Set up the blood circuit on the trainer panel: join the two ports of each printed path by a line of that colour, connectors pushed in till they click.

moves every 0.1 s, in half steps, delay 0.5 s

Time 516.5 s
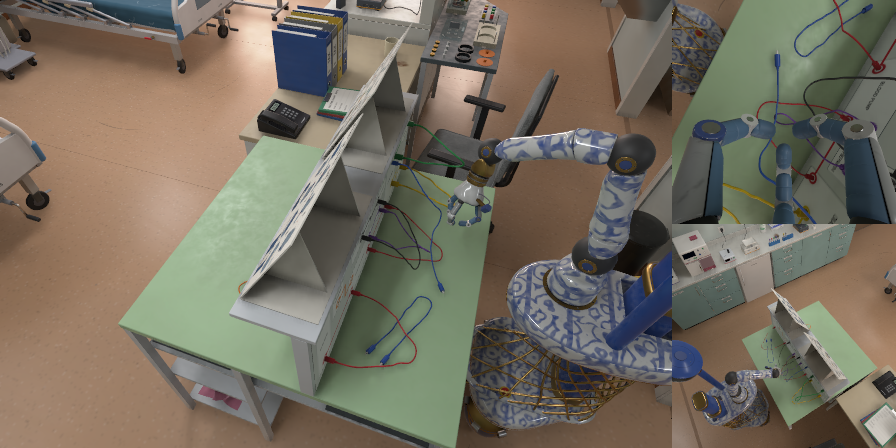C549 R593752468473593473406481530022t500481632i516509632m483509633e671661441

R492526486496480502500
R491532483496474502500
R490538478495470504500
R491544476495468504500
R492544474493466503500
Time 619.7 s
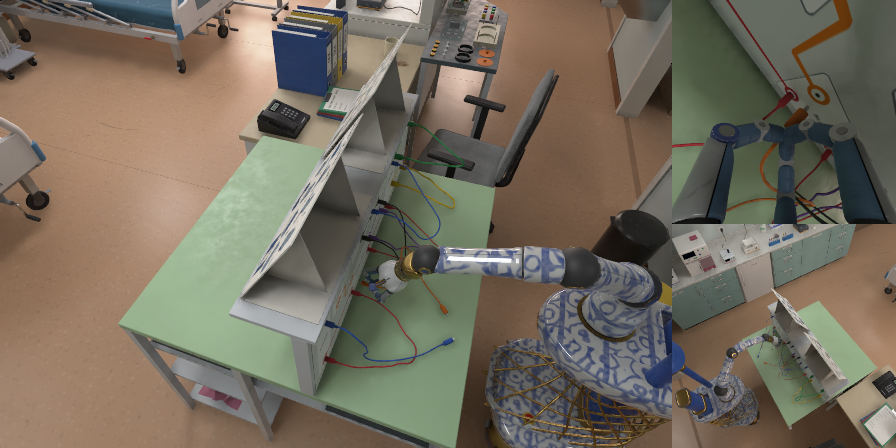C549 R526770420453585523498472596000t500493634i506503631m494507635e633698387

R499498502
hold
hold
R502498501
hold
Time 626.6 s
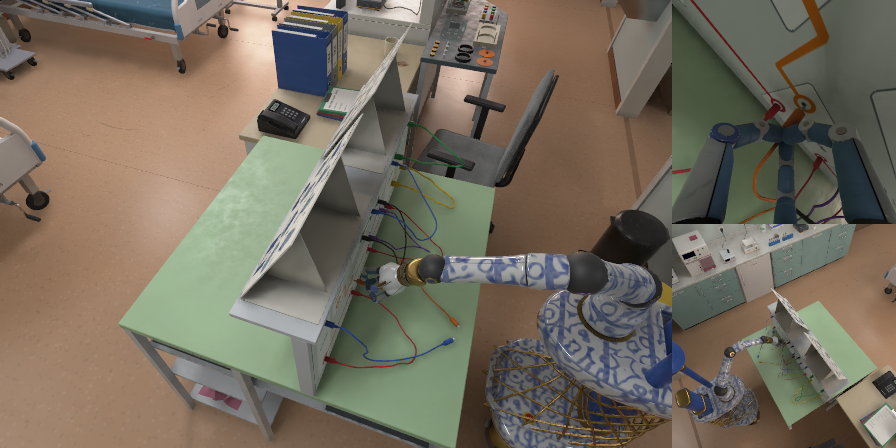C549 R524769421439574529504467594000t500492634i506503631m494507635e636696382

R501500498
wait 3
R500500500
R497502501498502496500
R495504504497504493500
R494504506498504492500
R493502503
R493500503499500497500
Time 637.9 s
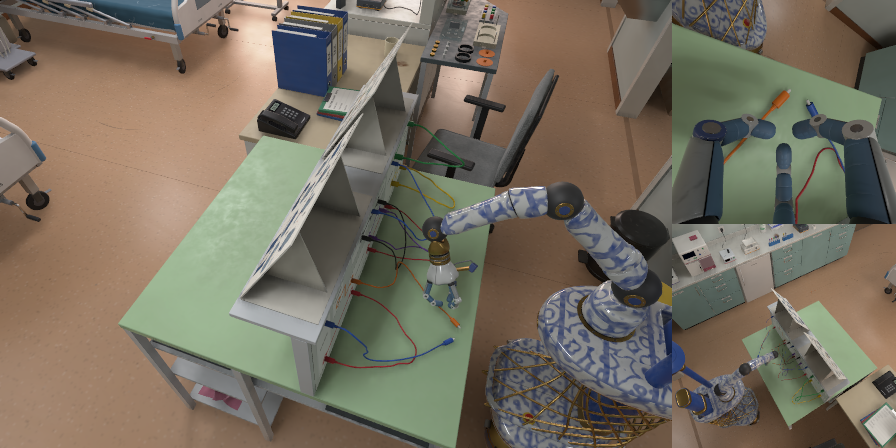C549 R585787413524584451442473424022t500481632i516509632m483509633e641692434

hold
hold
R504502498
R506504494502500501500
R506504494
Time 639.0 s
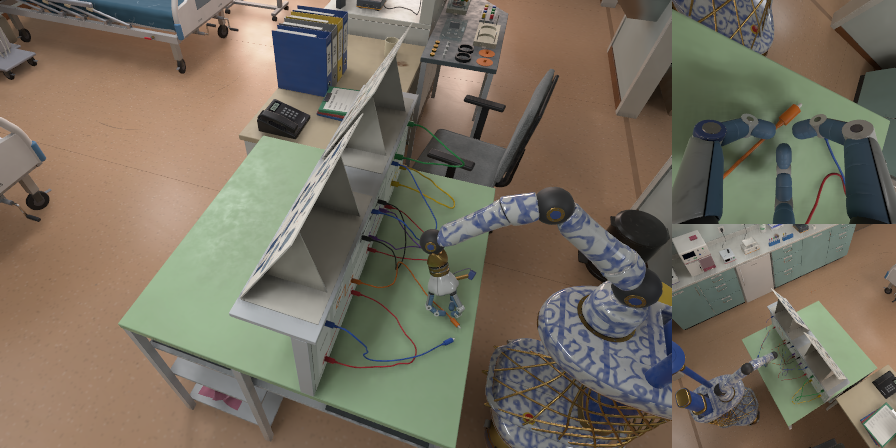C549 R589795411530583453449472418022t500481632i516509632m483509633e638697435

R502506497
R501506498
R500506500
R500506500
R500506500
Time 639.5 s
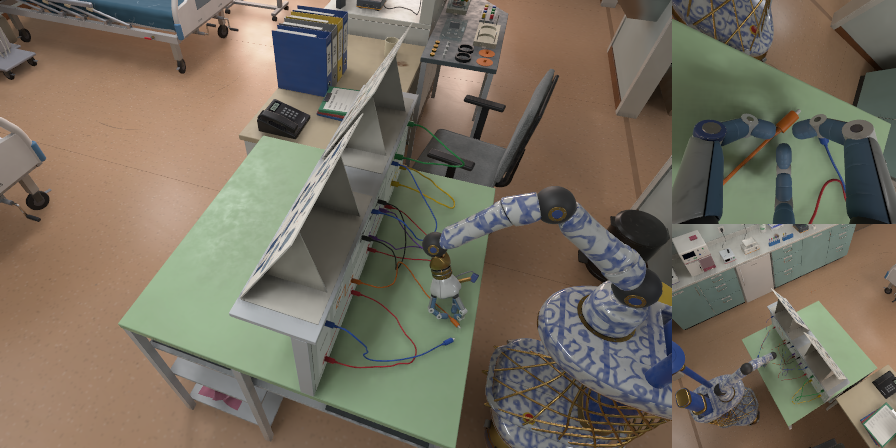C549 R590796410530583453449472418022t500481632i516509632m483509633e638696435

R500504500
R500504500
R500506500
R502506501
R502504501
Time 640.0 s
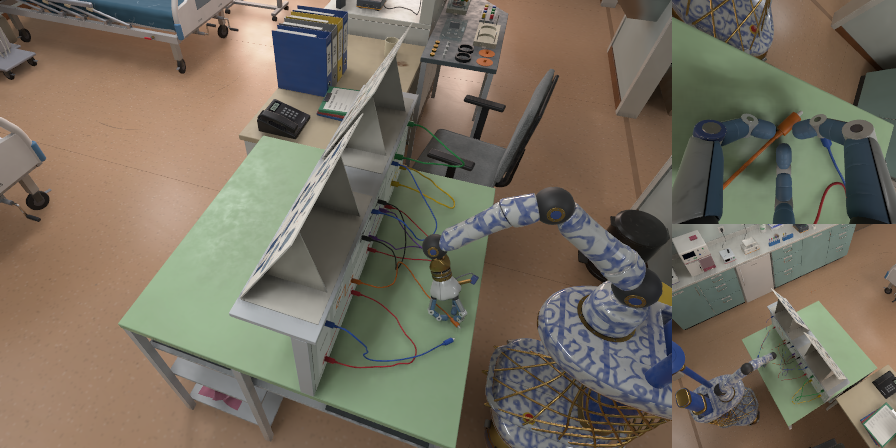C549 R591798409530583453449472418022t500481632i516509632m483509633e638697435

R500504500t500503500i498499500m503499500
R500506500t500505500i496498500m505498499
R500500500m505497500
Rt500504501i500500501m504497500
Rt500504500i501500500m504497500
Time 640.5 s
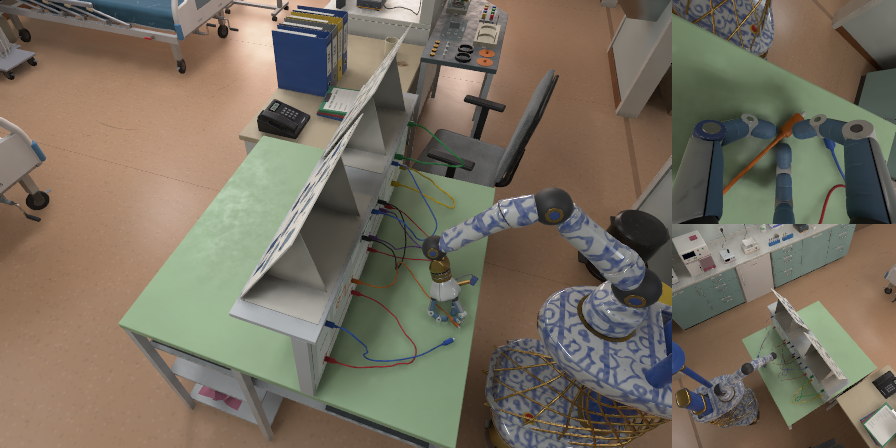C549 R591799409530583453449472418022t500481632i516509632m483509633e637698435

Rt500504500m504497500
Rt500504500m505497500
Rt500504500
R501500498t500501499i498499499m502499498
R501502498t500503497i494497497m505497496
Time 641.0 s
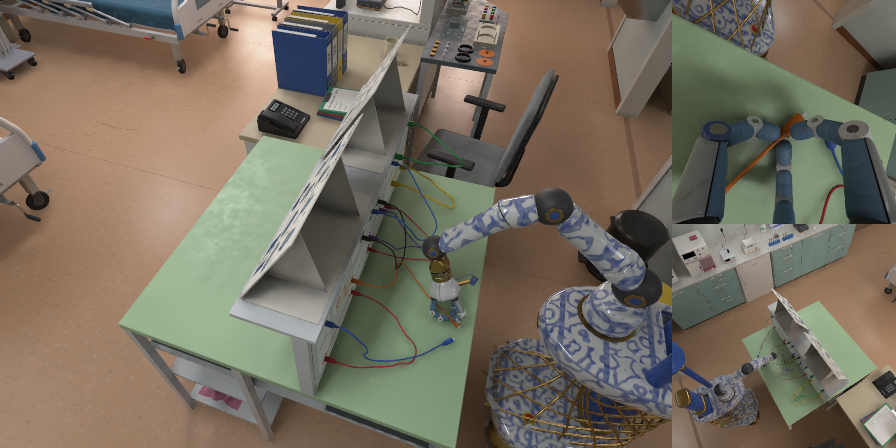C549 R591799409530583454449472418012t500487633i514508633m489507633e637698435

R500504500t500504497i493496497m506496495
hold
hold
hold
hold
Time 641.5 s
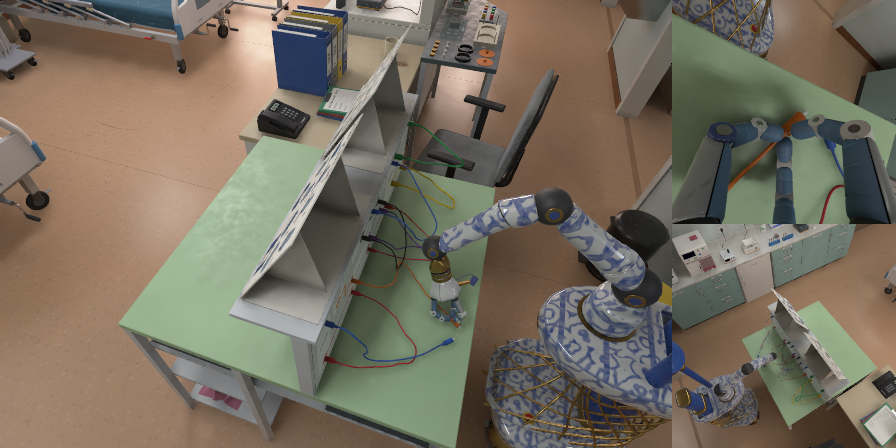C549 R591799409530583453449472418008t500490633i515508632m492505633e637698435

hold
R501500498
R501494498
R500486500
R500480500t500505497m507495495
R500478500t500504498m506495496
R500476500
R500478500
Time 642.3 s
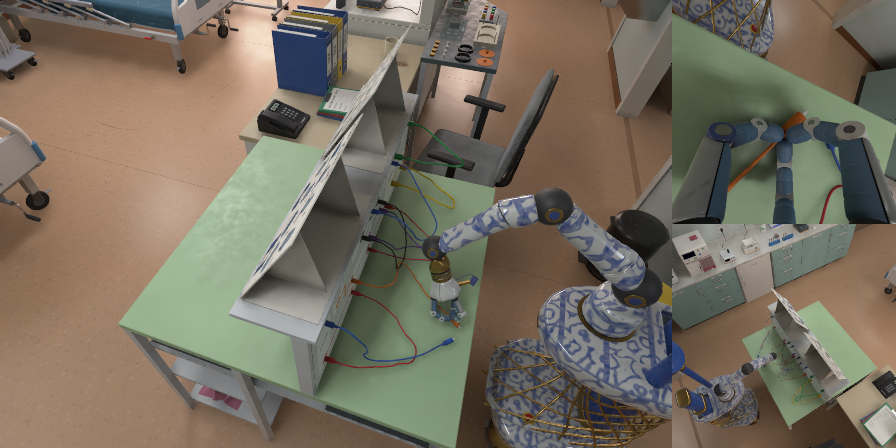C549 R591799409530583453449472418005t500491633i510506629m492506633e637698435

Rt500503498i501501502m504496497
hold
hold
Rt500504497m505496496
R500496500t500505497i498499499m507495495
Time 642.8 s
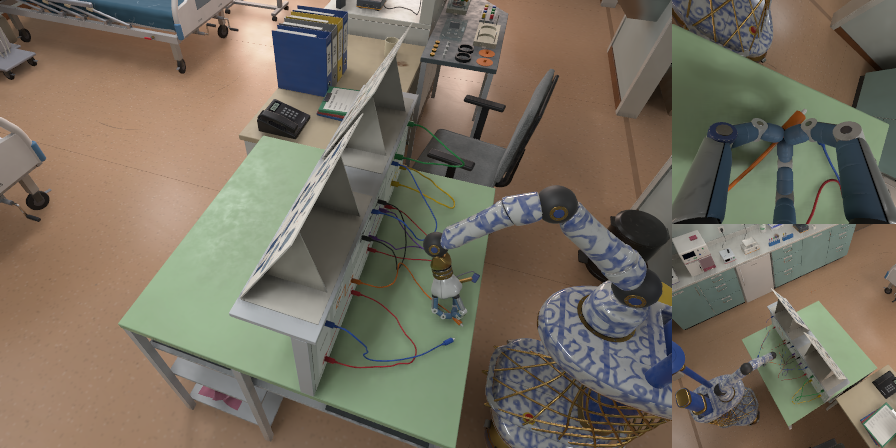C549 R591794409530583453449472418003t500491633i508504629m492506634e639695434

R494480499501504498500t500508495i495497497m510492492
R486460496501512498500t500511492i492495493m514490488
R481444493501518498500i492495494
R476434490499522497500
R469434489500532496500
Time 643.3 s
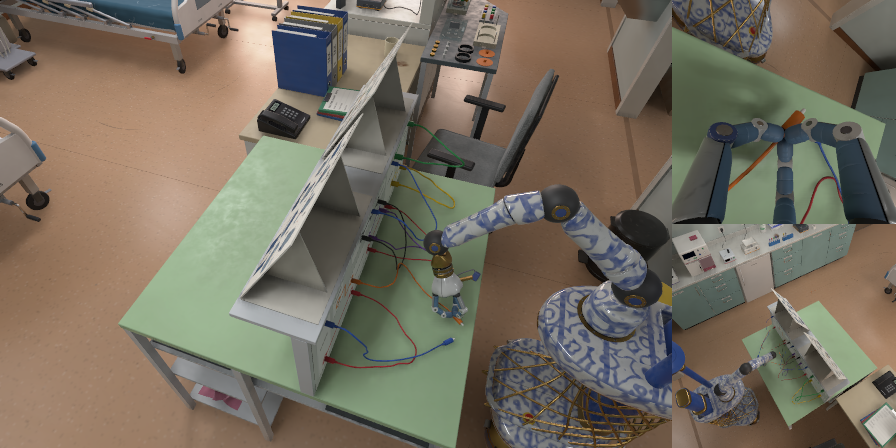C549 R591793409530583453449472418003t500491633i508505630m492506634e639694434

R464440486500540493500t500512491i491495493m515488486
R462454486499544495500t500511493i493496495m514489488
R463470487499546495500
R466480487497548493500
R466486487497546493500t500512491i491495493m516488486
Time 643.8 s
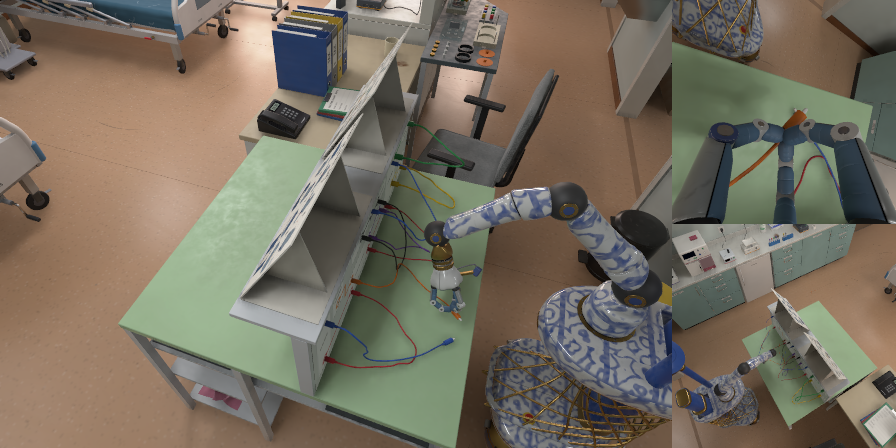C549 R586781408525583451439474425001t500492633i506503629m493507634e642690432

R466488487497546493500t500513489i489494491m518487483
R466488487498546496500t500515488i487493489m519486481
R466486487498546496500
R466486487496548495500
R466486487496546495500
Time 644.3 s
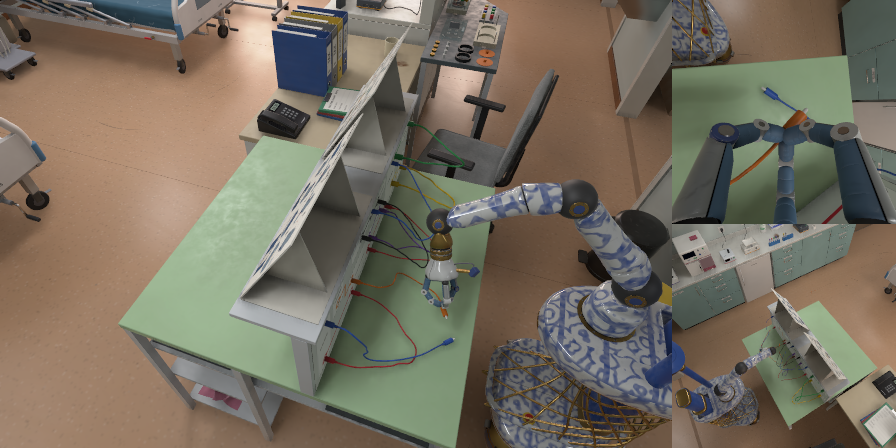C549 R576770403508582443412479457000t500492634i506504630m493507634e645686430

R466486487496546495500
R466488487495546497500
R466486487495546497500
R467486485495546497500
R465486484495546497500
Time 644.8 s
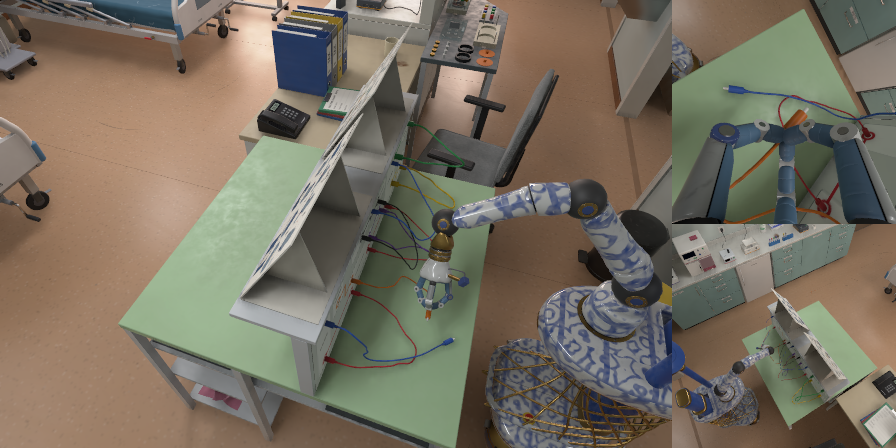C549 R566767400487581443401484500000t500493633i506504630m494508634e648682426

R465488484493546496500
R464488486494546499500
R465486484494546499500
R465486484494548499500
R465486484494548499500
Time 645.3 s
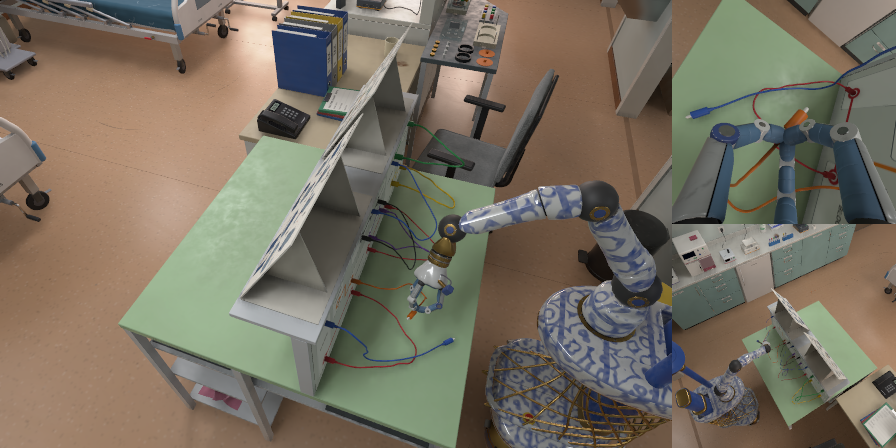C549 R555763396466579450411489543000t500493633i506504630m494508634e650678420

R465486484493546500500
R465486484493546500500
R462488486493546500500
R451488489493546500500
R440488495493546500500
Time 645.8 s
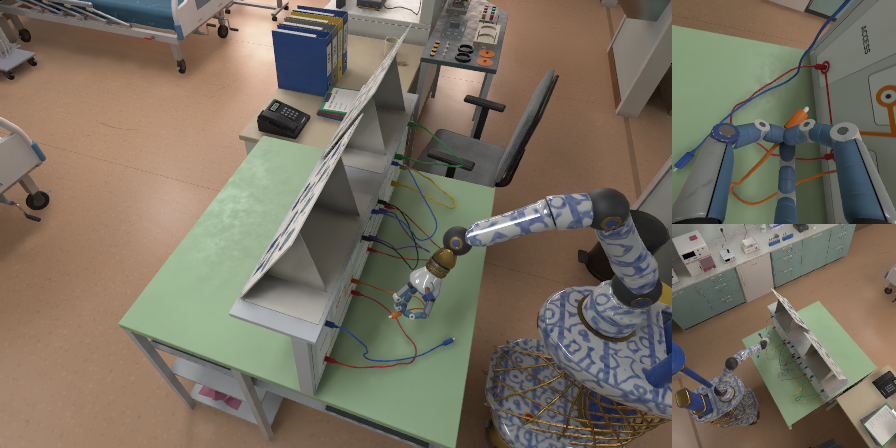C549 R545760392449578464438496578000t500493633i506504630m494508634e651676412

R435490503495536501500
R432494513499522502500
R439500520499514502500
R449502519499510502500
R471500513
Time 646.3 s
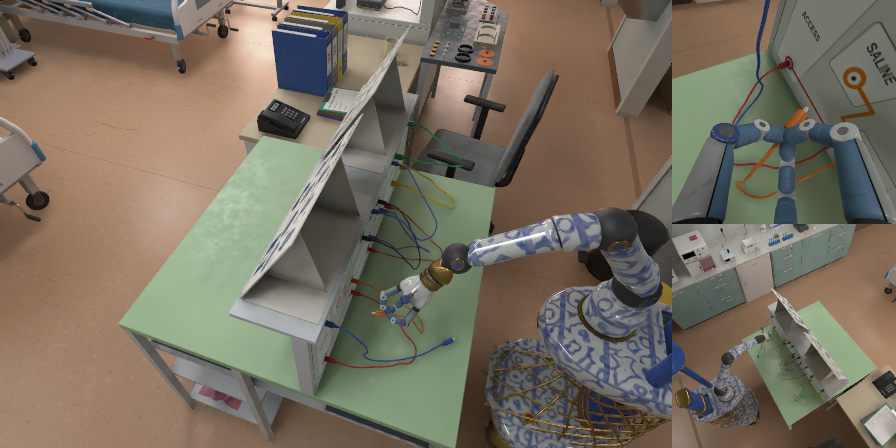C549 R533756389438577483477503597000t500493633i506504630m494508634e648679397

R491500504t500511492i491495493m515487486
Ri492495493m514487487
hold
hold
R496498500499502497500
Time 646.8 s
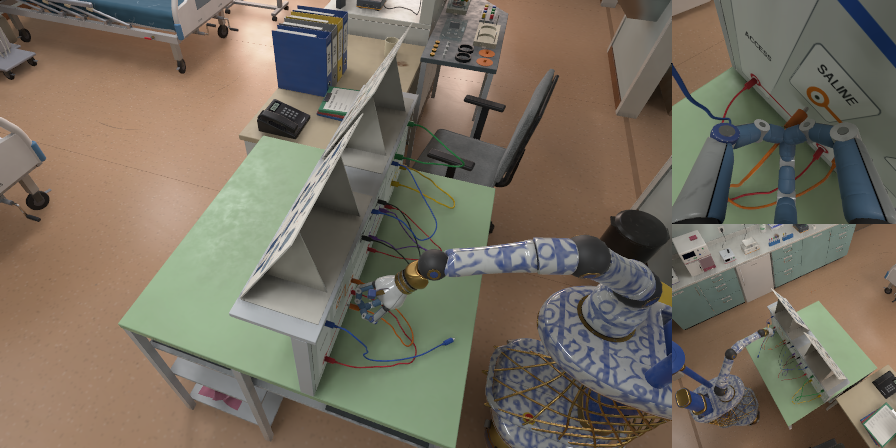C549 R516755392435576495499506600000t500493633i506504630m494508634e637692390

R492498502497504493500
R489500503498504492500
R489500503498504492500
R492500502
R493500503
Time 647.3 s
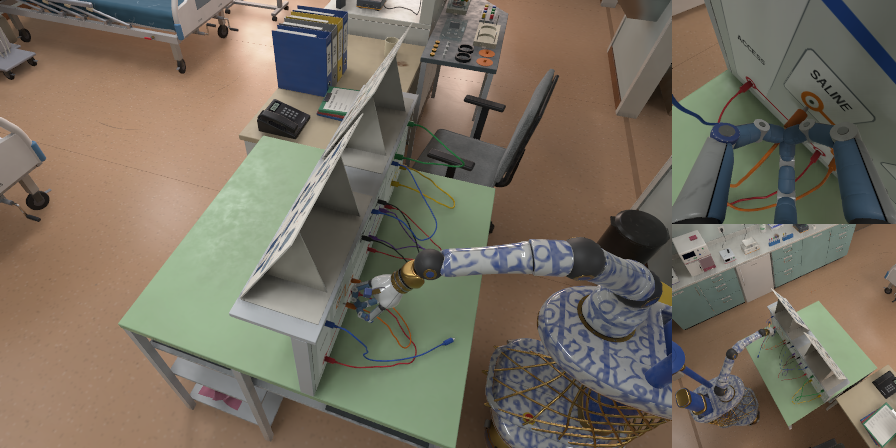C549 R515755392435576495500506600000t500493633i506504630m494508634e636693390

R493498503
R495500501
R496502502501502505500
R495500504503504514500t500512491i490494492m516487485
R495500504506506517500t500513490i488493490m517486483
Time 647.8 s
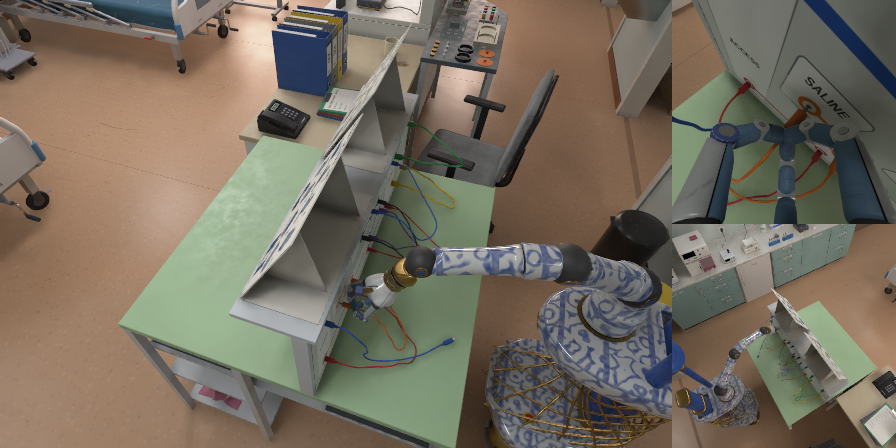C549 R512755393440580496503507600000t500493633i506504630m494508634e632699391

R500500500499500497500t500515489i487493489m519485481
hold
R498502503499498495500
hold
hold
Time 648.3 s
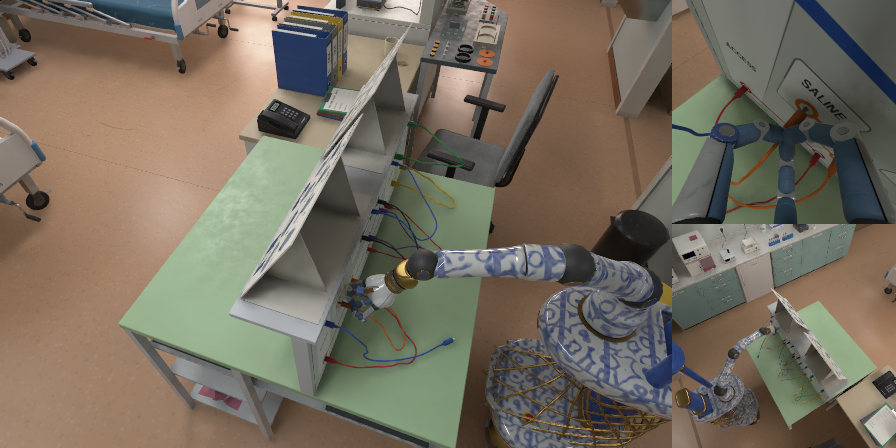C549 R512755393435576498505506600000t500493633i506504630m494508634e632698390

hold
hold
hold
hold
R497498501501500503500
